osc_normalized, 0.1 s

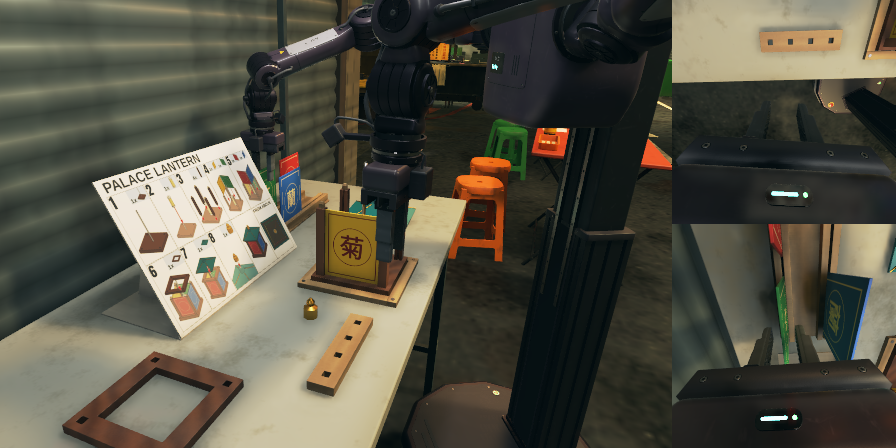R 624 -350 935, 0 -1 -100, -88 47 0, 29. L 431 344 1031, 0 0 -100, -56 -83 0, 34. Base. Camera 577 909 1295, -11 -92 -37, -99 12 2

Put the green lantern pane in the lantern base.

[0.000, 0.000, 0.000, 0.000, 0.000, 0.000, 1.00, 0.000, 0.000, 0.000, 0.000, 0.000, 0.000, 0.38, 0.000, 0.000, 0.000]
